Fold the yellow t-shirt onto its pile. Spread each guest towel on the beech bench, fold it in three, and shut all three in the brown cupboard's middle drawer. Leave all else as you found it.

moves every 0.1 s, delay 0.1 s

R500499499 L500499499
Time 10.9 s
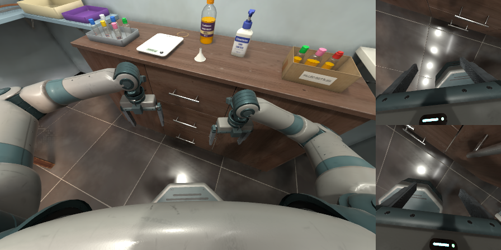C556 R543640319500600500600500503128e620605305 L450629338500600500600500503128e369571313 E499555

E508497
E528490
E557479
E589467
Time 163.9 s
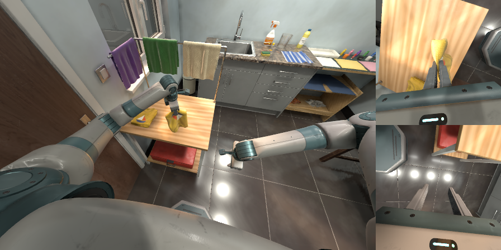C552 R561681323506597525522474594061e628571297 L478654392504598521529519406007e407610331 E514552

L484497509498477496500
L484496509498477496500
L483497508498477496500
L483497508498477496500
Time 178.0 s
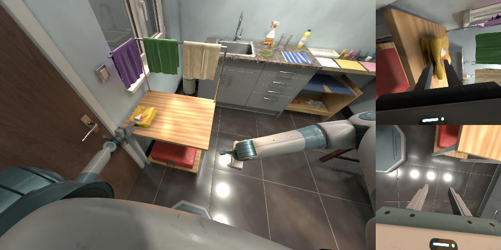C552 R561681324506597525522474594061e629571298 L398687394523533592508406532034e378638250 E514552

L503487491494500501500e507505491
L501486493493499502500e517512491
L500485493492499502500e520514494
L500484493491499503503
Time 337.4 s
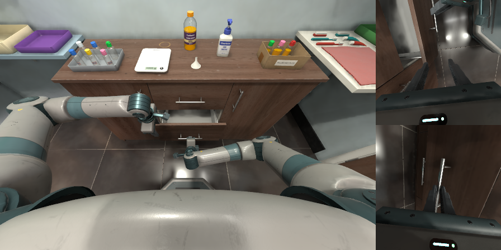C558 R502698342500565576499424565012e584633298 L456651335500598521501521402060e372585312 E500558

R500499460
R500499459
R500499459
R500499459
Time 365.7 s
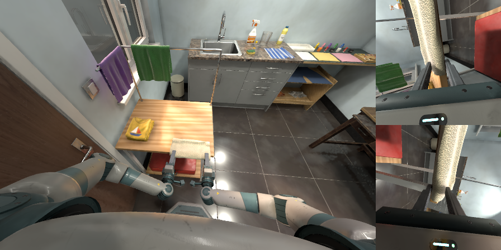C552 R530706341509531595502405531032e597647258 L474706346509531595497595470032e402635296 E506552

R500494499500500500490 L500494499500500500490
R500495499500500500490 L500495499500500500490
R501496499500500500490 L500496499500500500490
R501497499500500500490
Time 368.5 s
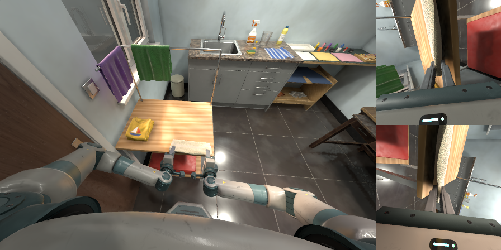C552 R530691343508547588505412547010e605641264 L474691348508548587496588452017e393625304 E506552

R501478506487500501500 L501478507488500501500
R500478506487500501500 L501478507488500501500
R501478506487500501500 L501477505488500501500
R500478504487500501500 L500477504488500501492
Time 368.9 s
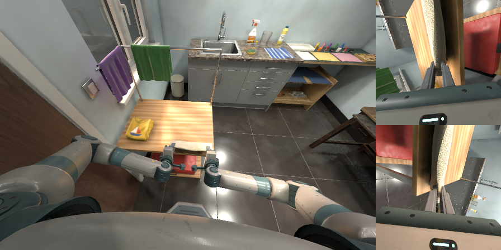C552 R531684346507560580506420559010e608637271 L475684351507560579495580440015e390616310 E506552

R500477502487500501500 L500477503487500501492
R500477501486500501500 L500477502487500501495
R500477500486500501500 L500477501487500501495e497474518
R500477500485500501500 L500476500486500501500
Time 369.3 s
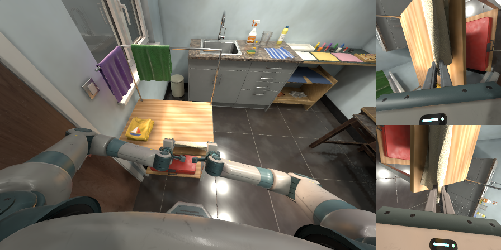C552 R531677347506570571507429570010e608633277 L475677352506571570494571429008e388609315 E506552

R500476499485500501500e499484526 L500476499486500501500
R500476498486500501500e499484525 L500476499486500501500
R501478498487500501500 L500478498487500501500
R501480498488500501500 L500480498489500501500
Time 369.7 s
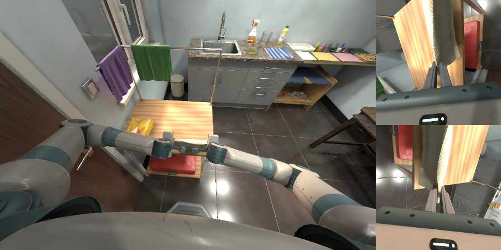C552 R531670347505580560507440580010e607629284 L475670352506580559493560420008e387601320 E506552

R501484497490500501500 L501484497491500501500
R500488497493500501500 L500488497493500501500
R500493497 L500492498
hold
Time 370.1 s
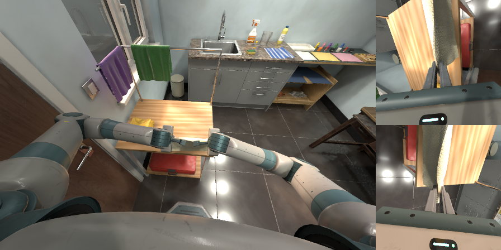C552 R531665346504586551508448585010e607626288 L475665351505586551493552415008e387597322 E506552

hold
R500499499499500500500
hold
hold
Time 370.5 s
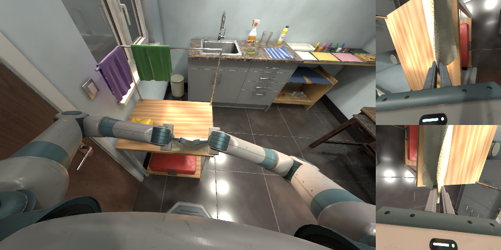C552 R531664346504586551508449586010e607626288 L475664351505586550493551414008e387597322 E506552

hold
hold
hold
hold
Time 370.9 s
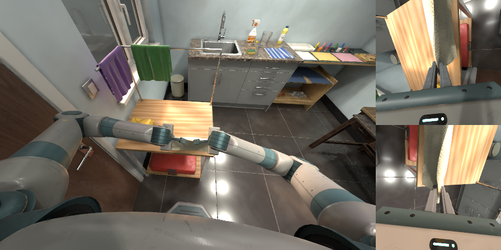C552 R531664346504586551508449586010e607626288 L475664351505586550493551414008e387597322 E506552

hold
L500499498499500500500
B501499498
B503498492
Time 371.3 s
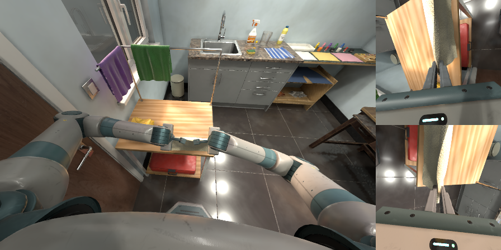C552 R531664346504586551508449586010e607626288 L475664351505586550493550414008e388597323 E506552

R501499499 B506495483
R502499500499500500500 B508492475
B511490467
B514488459
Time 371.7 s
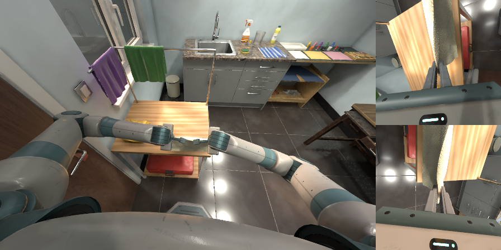C552 R531664346504586551508449586010e608626289 L475664351505586550493550414008e388597323 E506552

L501499499500500501500 B517485451
B519483444
B520481438
B522479433
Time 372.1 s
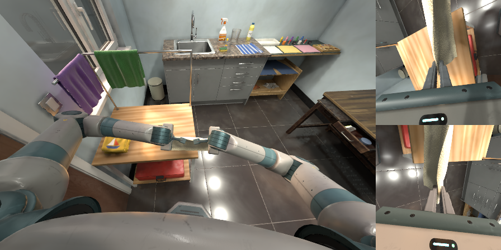C552 R531664346504587550507450586010e610626287 L475665351505587550493550414008e392597326 E506552

B524477428
B525476424
B525475421
B526474418
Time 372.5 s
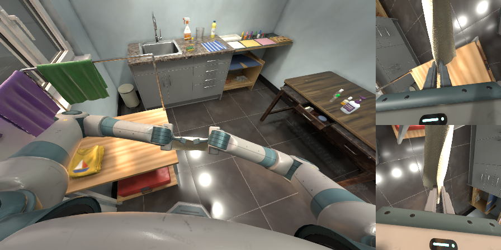C552 R531664346504587550507450586010e611626286 L475665351505587550493550414008e393597327 E506552

B527474416
B527474416
B527474417
R501499498501501500500 B527474418
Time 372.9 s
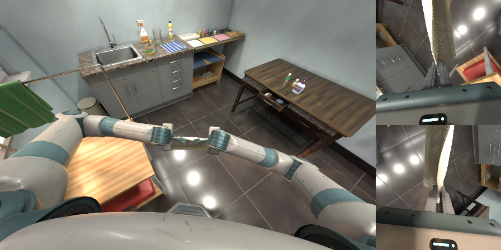C552 R531664346504587550507450586010e607626288 L475665351505587550493550414008e388597322 E506552

B526475419
B525475422
B524477426
B523479431
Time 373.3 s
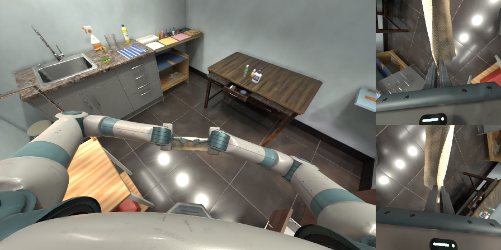C552 R531664346504586550508450586010e610626286 L475664351504587550493550414008e392597326 E506552

B521480436
R499499499500501500500 B519482443
B517484449
B514487456
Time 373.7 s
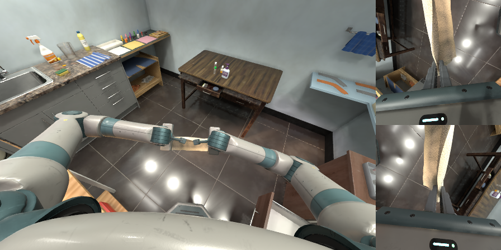C552 R531664346504586550508449586010e606626288 L475664351504587550493550414008e387597322 E506552

B512489463
B510492472
B507494480
B504497488
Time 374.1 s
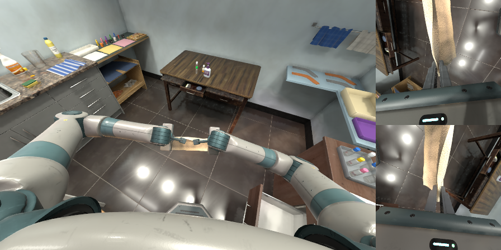C552 R530664346504586550508450586010e606626288 L474664351504587550493550414008e388597323 E506552

hold
B501501496
B502502491
B505503484
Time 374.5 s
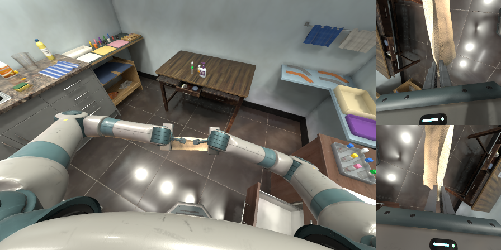C552 R531664346505586550508450586010e606626288 L475664351504587550493550414008e387597323 E506552

B507504478
B509506473
B511507467
B513507461
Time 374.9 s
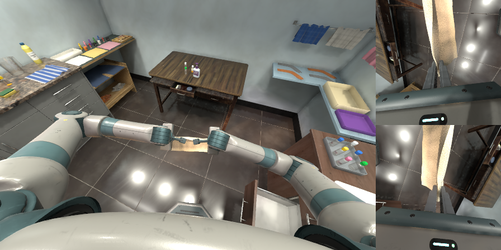C552 R531665346505586550508450586010e606626289 L475665351504587550493550414008e387597323 E506552

B514508456
L501499499 B515510451
B517511446
B519511442
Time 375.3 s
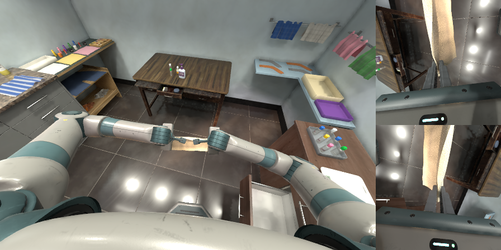C552 R531664346505586550508450586010e606626289 L475664351505587550493550414008e388597323 E506552

B520511437
B522512433
B523513429
B524514426
